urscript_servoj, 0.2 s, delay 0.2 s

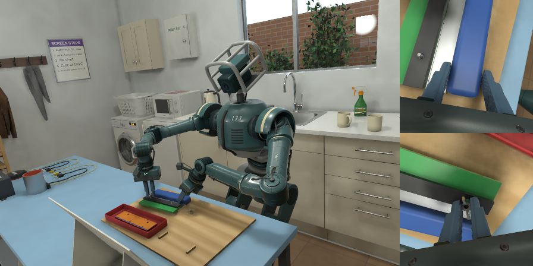R joints 79 33 -81 92 -99 94 8, 490 -136 58, 0 -1 -100, 78 -63 1, 13. L joints 62 34 -78 120 -121 60 13, 387 -29 39, 20 -59 -78, -94 -33 0, 45. Torso joints 369. Base. Camera 937 938 599, -55 -79 -25, -80 59 -11
servoj([1.3864, 0.5705, -1.4050, 1.6138, -1.7284, 1.6480, 0.1334]) # right
rq_move(225) # right
servoj([1.0738, 0.5967, -1.3615, 2.1016, -2.1055, 1.0424, 0.2276]) # left
rq_move(151) # left
set_torso([0.369])
set_base([0.000, 0.000, 0.0000])

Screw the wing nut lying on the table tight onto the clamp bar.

servoj([1.3842, 0.5731, -1.4011, 1.6091, -1.7247, 1.6430, 0.1259]) # right
rq_move(140) # right
servoj([1.0661, 0.5944, -1.3683, 2.0917, -2.1141, 1.0362, 0.2233]) # left
rq_move(183) # left
set_base([0.000, 0.000, 0.0003])
